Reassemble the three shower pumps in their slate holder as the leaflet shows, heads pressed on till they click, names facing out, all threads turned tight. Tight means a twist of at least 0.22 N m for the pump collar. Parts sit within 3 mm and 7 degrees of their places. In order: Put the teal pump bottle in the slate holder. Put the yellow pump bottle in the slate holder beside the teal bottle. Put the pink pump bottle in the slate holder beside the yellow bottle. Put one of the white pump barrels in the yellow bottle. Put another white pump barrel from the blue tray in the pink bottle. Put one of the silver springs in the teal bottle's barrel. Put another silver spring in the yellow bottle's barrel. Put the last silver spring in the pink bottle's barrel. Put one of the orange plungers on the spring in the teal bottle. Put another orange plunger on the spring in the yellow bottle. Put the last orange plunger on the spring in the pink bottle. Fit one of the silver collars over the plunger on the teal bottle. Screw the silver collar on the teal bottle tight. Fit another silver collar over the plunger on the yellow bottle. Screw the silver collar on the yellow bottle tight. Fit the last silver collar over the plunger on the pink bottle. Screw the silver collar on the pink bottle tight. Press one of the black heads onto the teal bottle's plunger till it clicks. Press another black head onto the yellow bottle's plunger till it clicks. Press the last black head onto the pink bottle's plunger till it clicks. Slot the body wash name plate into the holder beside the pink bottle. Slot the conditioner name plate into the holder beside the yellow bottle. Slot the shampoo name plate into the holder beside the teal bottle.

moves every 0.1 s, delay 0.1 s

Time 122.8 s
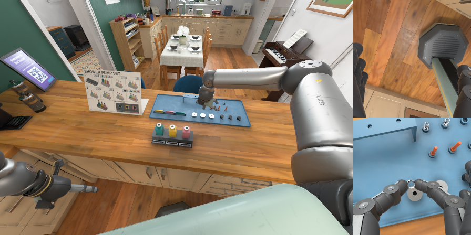C548 R541635402520582554596494474007t500485644i523578645m500510646r477578645e586546332 L395639273499600499598501522126t500576645i523426647m500426647r477426647e351551219

R447486466e451470510
R448486466500499500500e444462506
R449486465e441463501
R450485466499499500500e440466495
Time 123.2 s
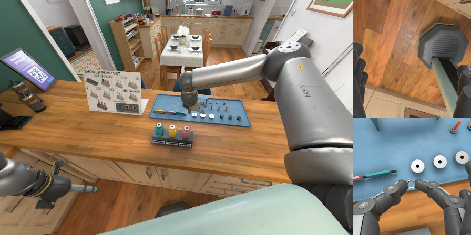C548 R518629388519581555597494475007t500485644i523578645m500510646r477578645e567534335 L395640273499600499598501522126t500576645i523426647m500426647r477426647e351551219

R450485467e442471491
R450485467499499500500e442475487
R450486466e443478483
R450487467499499500500e445481479
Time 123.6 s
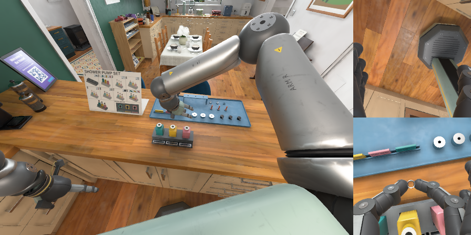C548 R497622374518582555597494476007t500485644i523578645m500510646r477578645e542521332 L395640273500600499598501522126t500576645i523426647m500426647r477426647e352551220

R452488468e449485476
R460497472500499500500e456492478
R472512480e466505487
R485520489
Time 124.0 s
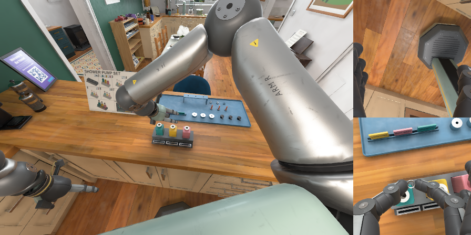C548 R475619361518581555597494477007t500485644i523578645m500510646r477578645e517515321 L395640273500600499598501522126t500576645i523426647m500426647r477426647e352550220

R495519496
R501512499
R502505499
R501500498
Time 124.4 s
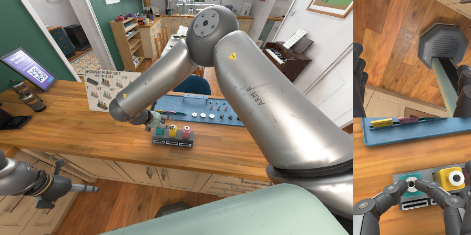C548 R472626359518582555597494477007t500485644i523578645m500510646r477578645e514519321 L395640273500600499598501522126t500576645i523426647m500426647r477426647e352550220

hold
hold
hold
R502500500
